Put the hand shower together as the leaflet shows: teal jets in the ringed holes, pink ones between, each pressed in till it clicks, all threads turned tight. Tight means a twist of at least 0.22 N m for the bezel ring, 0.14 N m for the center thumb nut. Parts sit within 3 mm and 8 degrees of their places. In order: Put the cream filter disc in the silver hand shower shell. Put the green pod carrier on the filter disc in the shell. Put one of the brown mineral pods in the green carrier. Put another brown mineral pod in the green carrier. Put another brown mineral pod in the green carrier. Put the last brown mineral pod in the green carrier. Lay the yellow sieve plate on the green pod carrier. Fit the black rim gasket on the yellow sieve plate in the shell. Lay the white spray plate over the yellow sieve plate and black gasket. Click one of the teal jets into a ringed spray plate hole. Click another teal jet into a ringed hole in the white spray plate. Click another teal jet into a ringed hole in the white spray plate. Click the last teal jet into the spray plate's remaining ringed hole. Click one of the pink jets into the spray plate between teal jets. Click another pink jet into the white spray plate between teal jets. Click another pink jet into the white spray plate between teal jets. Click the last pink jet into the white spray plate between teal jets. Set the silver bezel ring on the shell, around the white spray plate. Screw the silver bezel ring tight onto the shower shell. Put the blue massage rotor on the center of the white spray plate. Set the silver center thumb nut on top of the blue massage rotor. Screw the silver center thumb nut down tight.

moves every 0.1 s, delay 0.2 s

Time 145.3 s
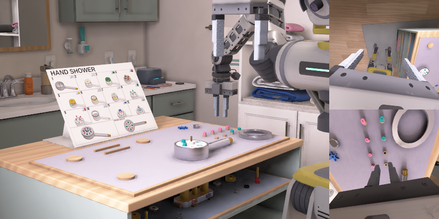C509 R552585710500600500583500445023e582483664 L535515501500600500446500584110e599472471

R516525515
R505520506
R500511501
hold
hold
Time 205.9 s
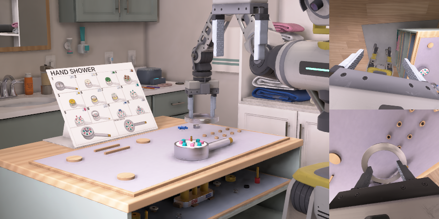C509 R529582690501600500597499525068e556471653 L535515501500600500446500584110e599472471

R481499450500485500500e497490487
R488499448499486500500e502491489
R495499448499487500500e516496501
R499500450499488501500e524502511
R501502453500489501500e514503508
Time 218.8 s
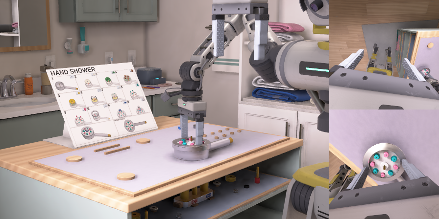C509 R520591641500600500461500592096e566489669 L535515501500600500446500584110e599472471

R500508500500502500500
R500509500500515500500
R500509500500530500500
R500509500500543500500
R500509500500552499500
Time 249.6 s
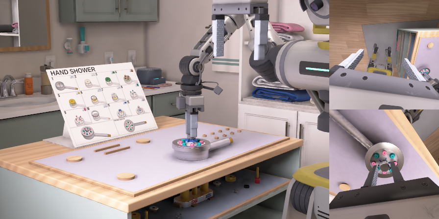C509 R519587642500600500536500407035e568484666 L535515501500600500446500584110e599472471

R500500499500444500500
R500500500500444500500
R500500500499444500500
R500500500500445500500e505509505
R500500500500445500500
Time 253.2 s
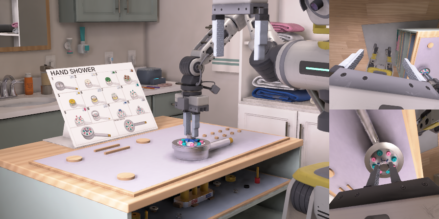C509 R519587642500600499553500415026e568485667 L535515500500600500446500584110e599472471

R500500501500556499500
R500500501500556499500
R500500501500556500500e495492493
R500500501500556500500
R500500501500556500500
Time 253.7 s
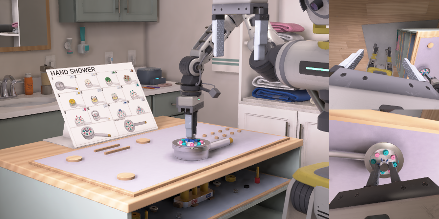C509 R519587642500600500453500412026e565481664 L535515500500600500446500584110e599472471

R500499501500556500500
R500499501500556500500
R500499501500556500500e490489488
R500499501500556500500
R500499501500556500500
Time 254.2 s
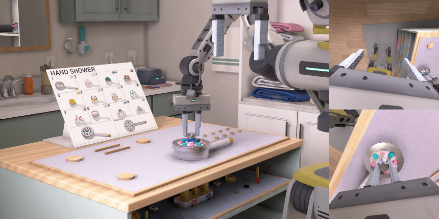C509 R519587642500600500400500496026e561475658 L535515501500600500446500584110e599472471

R500499501501556500500e487488482
R500499501501555499500
R500499501500548500500
R500499501500539500500e482488476
R500499501500522500500
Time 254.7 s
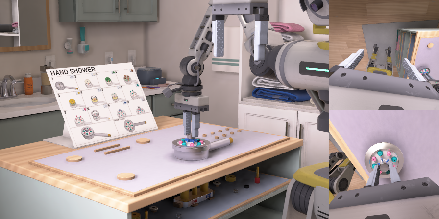C509 R519587642500600500444500583026e554470650 L535515501500600500446500584110e599472471

R500499501501508500500
hold
hold
R500499501500499500510
R500499501500499500509
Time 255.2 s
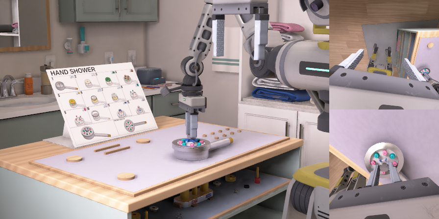C509 R519587642500600500469500595026e549466644 L535515501500600500446500584110e599472471

R500500500500497500500
R500500500500485500500e498499498
R500500499500471500500
R500500500500458500500e511506514
R501500500500450500500e517511522
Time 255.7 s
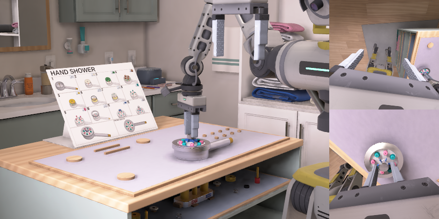C509 R519587642500600500455500589035e549466644 L535515501500600500446500584110e599472471

R500500500500446500500
R500500500500446500500
R500500500501446500500
R500500500501446500500e514513516
R500500500500446500500
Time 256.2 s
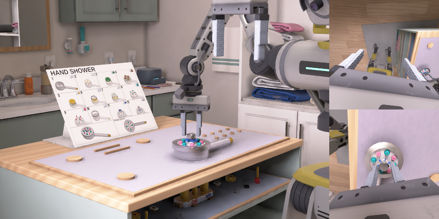C509 R519587642500600500401500516035e556471653 L535515501500600500446500584110e599472471

R500500500500446500500
R500500500500445500500
R500500500500445500500
R500500500500446500500
R500500500500446500500
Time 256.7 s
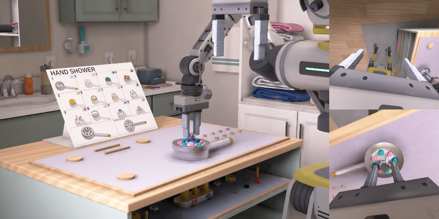C509 R519587642500600500435500424035e563477661 L535515501500600500446500584110e599472471

R500500500500446500500
R500500500500446500500
R500500500500445500500
R500500500500445500500
R500501500500446500500e506510507
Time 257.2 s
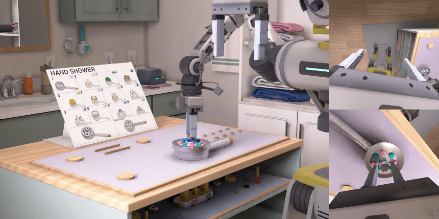C509 R519587642500600500529500404035e566482665 L535515501500600500446500584110e599472471

R500501500500446500500
R500500500500445500500
R500500500500447500500
R500500500500453500500
R500500500500463500481
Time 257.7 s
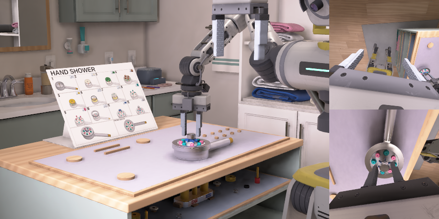C509 R519587642500600500597500474035e569487668 L535515501500600500446500584110e599472471

R500500500500479500500
hold
R500500500500499500500
hold
hold
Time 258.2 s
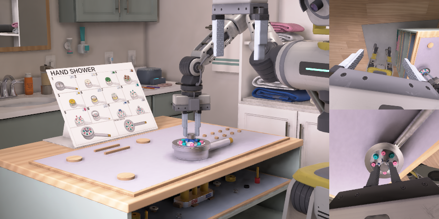C509 R519587642500600500598500519027e570488669 L535515501500600500446500584110e599472471

R501500500500515500500
R501500500500531500500e500500500
R500500500500543500500
R500500499500550500500
R500500500500554500500
R500500500500555500500
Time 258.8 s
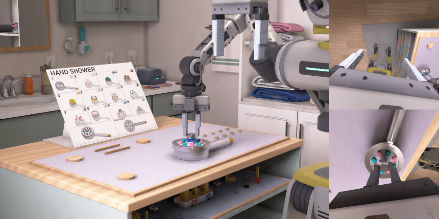C509 R519587642500600500596500471027e570488669 L535515501500600500446500584110e599472471

R500500500500555500500
R499500500500555500500
R499500500500555500500
R499500500500555500500
R499500501500555500500e496493495
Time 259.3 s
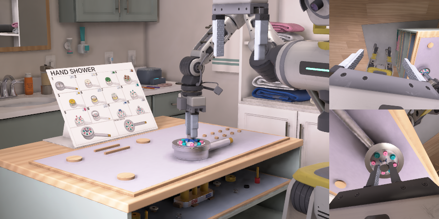C509 R520587642500600500525500403027e567483666 L535515501500600500446500584110e599472471

R499500501500555500500
R499500501500554500500
R499500501500554501500
R499500501500555500500
R499500502500555500500e492490490
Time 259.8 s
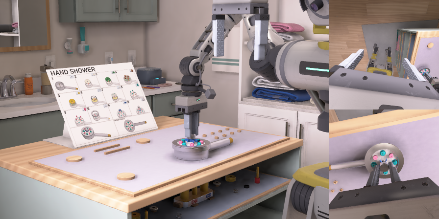C509 R520587641500600500431500427027e563479662 L535515500500600500446500584110e599472471

R500500502501555500500
R500500502501555500500
R500500502501555500500
R500500502501555500500e487489484
R501500502500555500500
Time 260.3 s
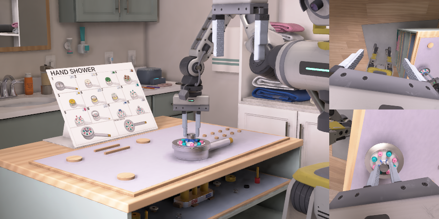C509 R519587641500600500402500521027e558473655 L535515500500600500446500584110e599472471

R501500502500554500500
R501500502501547499500
R501500502501537499500e484491479
R501500502500521499500
R501500501500508499500
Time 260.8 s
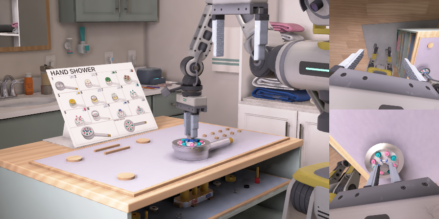C509 R519587642500600500459500591027e551467646 L535515500500600500446500584110e599472471

hold
hold
R501500501500499500510
R501500501500499500508
R501500501
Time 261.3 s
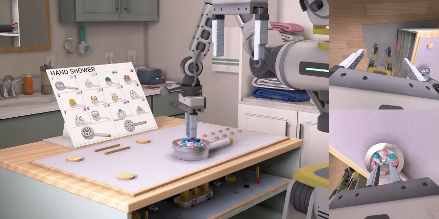C509 R519587642500600500471500596028e548466643 L535515501500600500446500584110e599472471

hold
R500500500500498500500
R500500500500486500500e497499497
R500500500500471500500
R500500500500458500500e509504512
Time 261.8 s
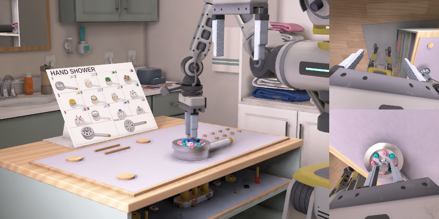C509 R519587642500600500467500594035e549466643 L535515501500600500446500584110e599472471

R501500500500451500500e516509521
R500500500500448500500
R500500500501447500500e516511520
R500500500501447500500
R500500500500447500500
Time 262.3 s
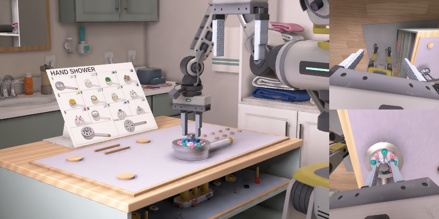C509 R519587642500600500408500539035e554469650 L535515501500600500446500584110e599472471

R500500500500447500500
R500500500500447500500
R500500499500447500500
R500500500500447500500
R500500500500447500500
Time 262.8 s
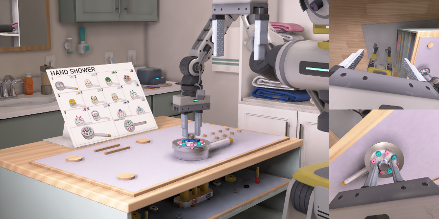C509 R519587642500600500417500444035e561475658 L535515501500600500446500584110e599472471

R500500500500447500500e510512510
R500500500500447500500
R500500500500447500500
R500500500500446500500
R500500500500446500500
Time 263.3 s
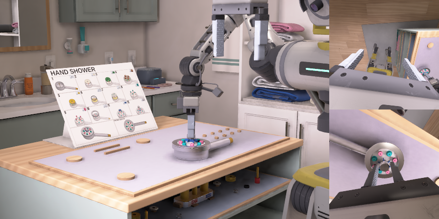C509 R519587642500600500501500400035e565481664 L535515501500600500446500584110e599472471

R500500500500447500500
R500500500500447500500
R500501500500447500500
R500501500500448500500
R500500500500454500500
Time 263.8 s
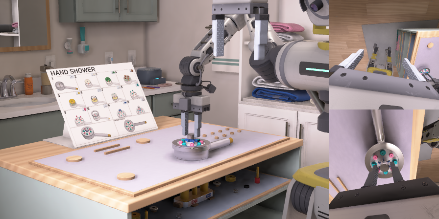C509 R519587642500600500585500447035e568485667 L535515501500600500446500584110e599472471

R500500500500464500481e504507505
R500500500500479500500
R500500500
hold
hold
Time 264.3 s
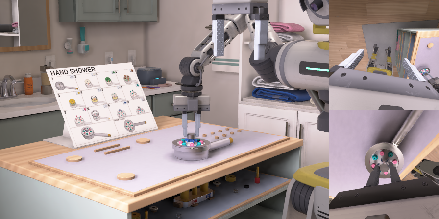C509 R519587642500600500600500508027e570488669 L535515501500600500446500584110e599472471

hold
R500500500500515500500
R500500500500530500500
R500500500500542500500
R500500500500550500500
R500500500500554500500
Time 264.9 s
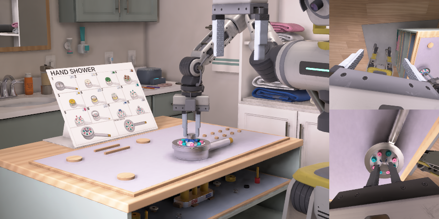C509 R519587642500600500598500478026e569487668 L535515501500600500446500584110e599472471

R500500500500554500500
R500500500500554500500
R500500500500554500500e497494496
R499500500500554500500
R499500501500554500500
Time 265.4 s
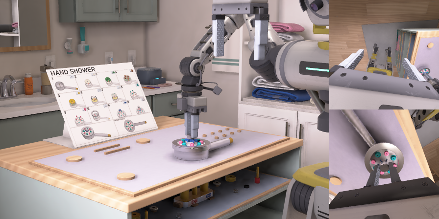C509 R520587642500600500535500406026e566483665 L535515501500600500446500584110e599472471

R499500501500554500500
R499500501500554500500
R499500501500554500500
R499500501500554500500
R500500501500555500500e493490490
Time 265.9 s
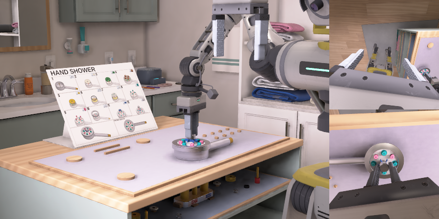C509 R519587642500600500440500420026e563479662 L535515500500600500446500584110e599472471

R500499501500555500500
R500499502500554500500
R500499502501554500500
R500499502501554500500e487488484
R500499502501554500500
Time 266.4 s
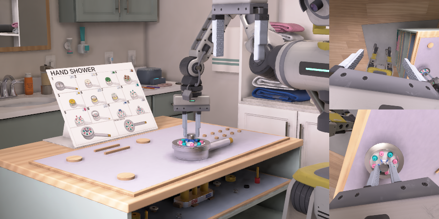C509 R519587641500600499400500508026e558473655 L535515501500600500446500584110e599472471

R501499502500554500500
R501499501500553500500
R501499501501547499500
R501499501500537499500
R501499501500521499500
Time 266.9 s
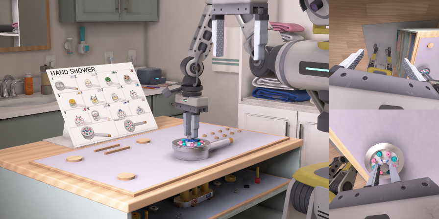C509 R519588642499600500451500587026e550467646 L535515501500600500446500584110e599472471

R501499501500508500500
hold
hold
R501499501500499499510
R501499501500499499508
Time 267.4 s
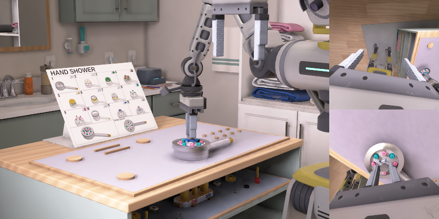C509 R519588642500600500477500597026e547466642 L535515501500600500446500584110e599472471

hold
hold
R500500500500498500500
R500500500500485500500
R500500500500470500500
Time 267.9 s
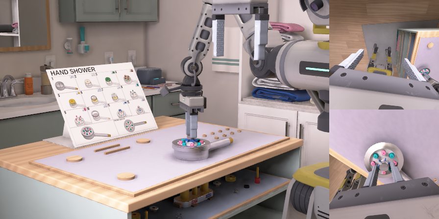C509 R519587642500600500476500597034e547466642 L535515501500600500446500584110e599472471

R500500500500457500500
R500500500500449500500
R500500500500446500500e516510520
R500500500500445501500
R500501500500445501500
